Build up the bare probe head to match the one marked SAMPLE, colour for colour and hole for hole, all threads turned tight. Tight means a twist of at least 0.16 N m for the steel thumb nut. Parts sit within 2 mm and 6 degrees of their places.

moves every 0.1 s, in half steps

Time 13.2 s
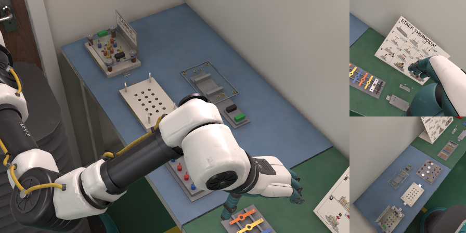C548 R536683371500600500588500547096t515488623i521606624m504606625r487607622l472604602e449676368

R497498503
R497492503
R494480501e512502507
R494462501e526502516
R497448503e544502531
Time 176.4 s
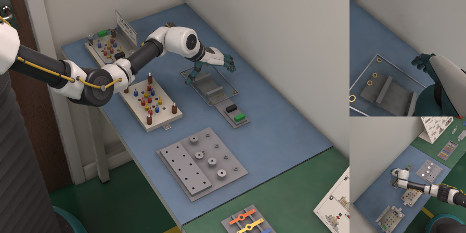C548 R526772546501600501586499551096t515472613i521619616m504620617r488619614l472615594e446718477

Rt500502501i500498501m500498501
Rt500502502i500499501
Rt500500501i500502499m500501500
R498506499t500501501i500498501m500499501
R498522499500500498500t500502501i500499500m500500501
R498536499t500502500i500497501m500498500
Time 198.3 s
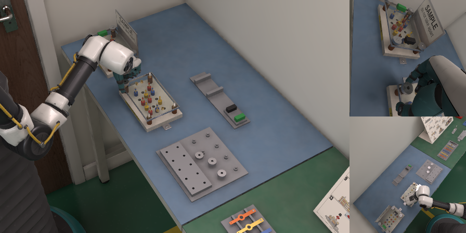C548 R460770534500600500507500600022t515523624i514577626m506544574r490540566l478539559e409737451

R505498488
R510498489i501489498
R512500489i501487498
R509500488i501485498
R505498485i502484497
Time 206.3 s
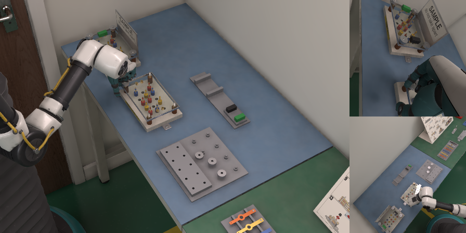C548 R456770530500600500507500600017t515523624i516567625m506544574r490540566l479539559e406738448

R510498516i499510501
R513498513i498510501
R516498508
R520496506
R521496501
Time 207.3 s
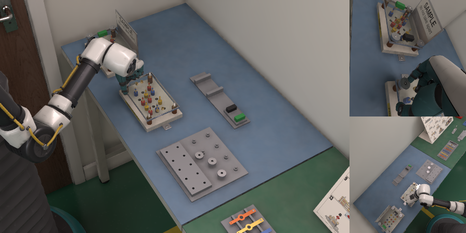C548 R462770532500600500507500600024t515523624i513580626m506544574r490540566l479539559e411737449

R505498486i501486499
R500498484i502485498
R494498483i502485498
R490498484i502485498
R487498489i502488498
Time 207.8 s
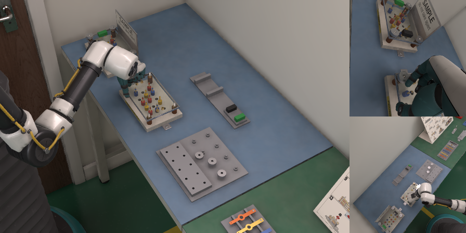C548 R463770529500600500507500600017t515523624i515567625m506544574r490540566l479539559e412736445

R484498493
R486496495i500503501
R487498497i499508502
R487498499i499508502
R486498501
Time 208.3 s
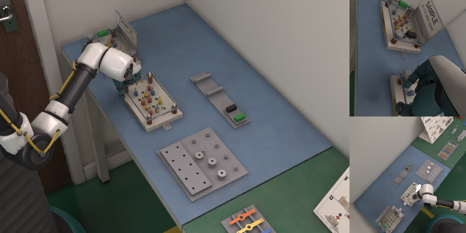C548 R460770527500600500507500600017t515523624i515566625m506544574r490540566l479539559e410737444

R485498506i499505501
R483498508i499506500
R486498510
R488498511i500507500
R493498514i500507501
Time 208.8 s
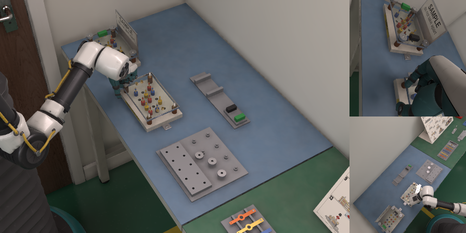C548 R457770528500600500507500600017t515523624i515567624m506544574r490540566l479539559e407738446

R495498515
R500498516i499508501
R504498516i498509501
R510498514
R513496513i498508501
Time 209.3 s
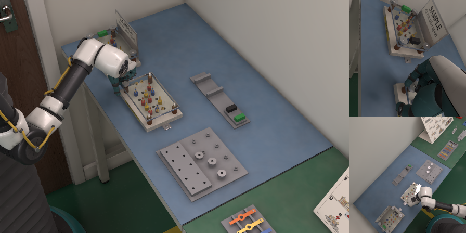C548 R456770531500600500506500600019t515523624i516570625m506544574r490540566l479539559e406738449

R517496510
R520496508i497508501
R521496503
R520498499i497499500
R516498496i498494500
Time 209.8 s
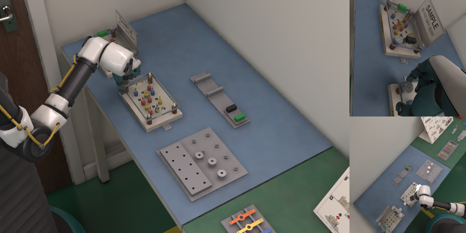C548 R459770533500600500506500600024t515523624i514581626m506544574r490540566l479539559e410737450

R511498495i499491499
R507498494i500489499
Ri501488499
Ri501487499
Ri502486498
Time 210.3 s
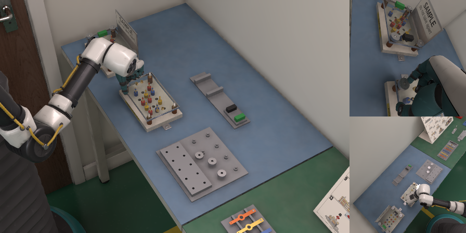C548 R462770532500600500507500600023t515523624i513578626m506544574r490540566l479539559e411737449

Ri502485498
Ri502484497
Ri502484497
R496496493i503483497
R497496488i503482497
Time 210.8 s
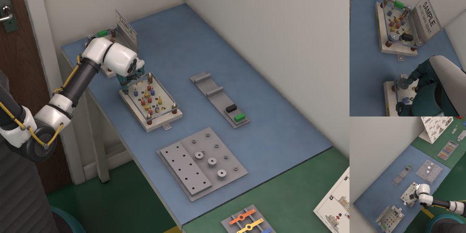C548 R462770533500600500507500600022t515523624i514576626m506544574r490540566l479539559e411737449

R501498485
R500498482i503481496
R493498481i503481496
R490496484
R491496490i501500500
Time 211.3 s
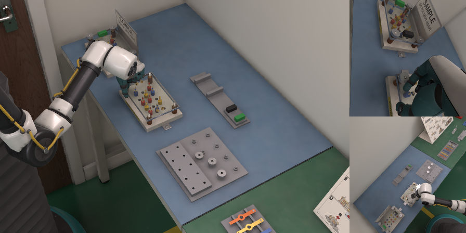C548 R462770529500600500507500600012t515523624i517557622m506544574r490540566l479539559e412737446

R492498494i499511503
R490498494i498513503
R488498495i498510502
R487498497i499506501
R484498502
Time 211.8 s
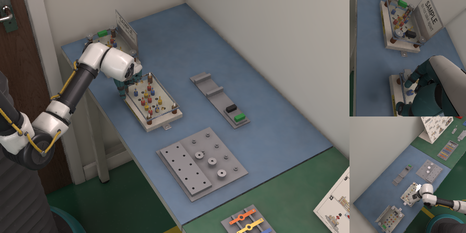C548 R461770527500600500507500600017t515523624i515567625m506544574r490540566l479539559e411737444

R482498504i500505501
R483498506i500506501
R483498508
R486498510i499507501
R491498512
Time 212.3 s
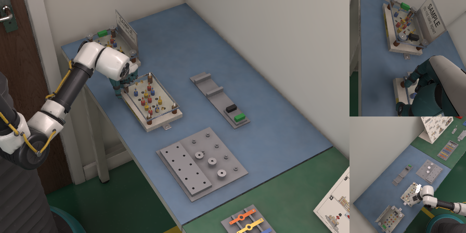C548 R457770528500600500507500600018t515523624i515568625m506544574r490540566l479539559e407738445

R493498516i499508501
R496498517
R500498518i499509501
R506498517i498510501
R510498516i498510501
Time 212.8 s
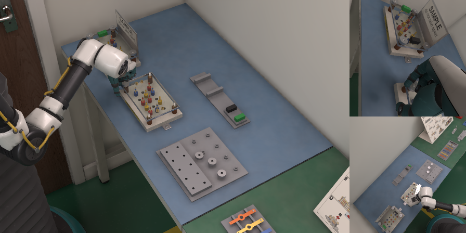C548 R456770531500600500507500600018t515523624i516569625m506544574r490540566l479539559e406738449

R513498513
R517498510i497510501
R522496507
R526496504
R500500502500500500500i496510501
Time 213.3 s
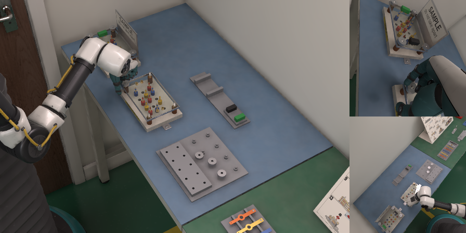C548 R457770532499600500506500600021t515523624i517573626m506544574r490540566l479539559e409737450

hold
Ri496500499
Ri498497499
Ri498494499
Ri499493499
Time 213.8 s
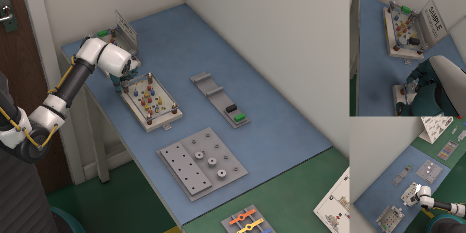C548 R457771532498600500505500600024t515523624i514579626m506544574r490540566l479539559e408737450

R500496502i499492499
R499494504i500490499
R499486502i500490499
R505470495i501489499
R520458481i501490499
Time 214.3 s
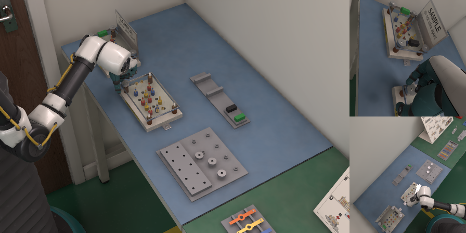C548 R457769533498600500505500600021t515523624i514573626m506544574r490540566l479539559e408737450

R549466454500502498500
R570482430500504500500i500499500
R583496417i500503501
R587498416500504500500i500504501
R585498416i500503500
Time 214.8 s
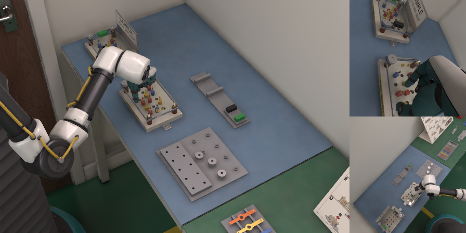C548 R474765516499600500508500600018t515523624i515569626m506544574r490540566l479539559e428729429

R584498419500504500500
R585496418500504500500
R587498416500504500500
R585498416500504500500
R587498416
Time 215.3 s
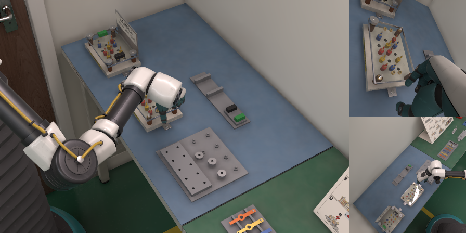C548 R495765496498600500511500599019t515523624i515570625m506544574r490540566l479539559e446708409

R587498418500504498500
R587498416
R585498416500504500500
R585500416
R582510421500504500500
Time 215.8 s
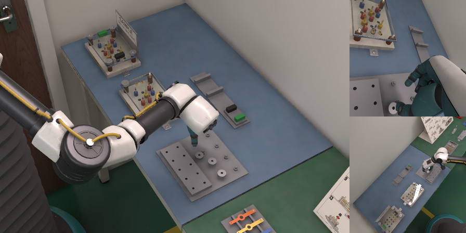C548 R517766475499600500514500599019t515523624i515570625m506544574r490540566l479539559e455694406

R567522435
R536536461
R511540487
R498526500
hold
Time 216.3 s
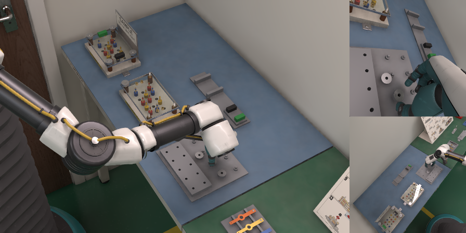C548 R526774466498600500515500599019t515523624i515570625m506544574r490540566l479539559e455700414

hold
R496496499
hold
R496500501
R497510503
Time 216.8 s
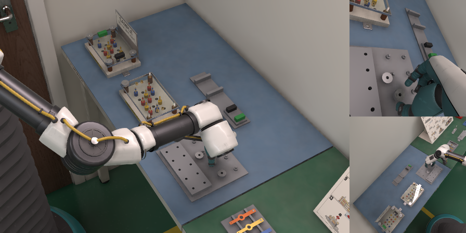C548 R526774466499600500515500599019t515523624i515570625m506544574r490540566l479539559e455700414

R497522503500502498500
R496528501
R498524500
R498510500500500498500
R496500501
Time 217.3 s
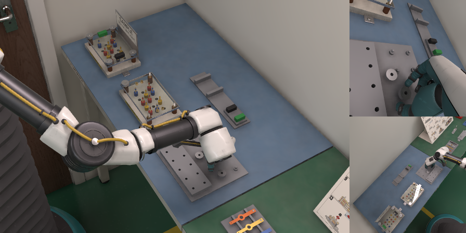C548 R526780466499600500516500599019t515523624i515570625m506544574r490540566l479539559e454703417

hold
hold
hold
R498496500
Rt500506500i500496500
hold
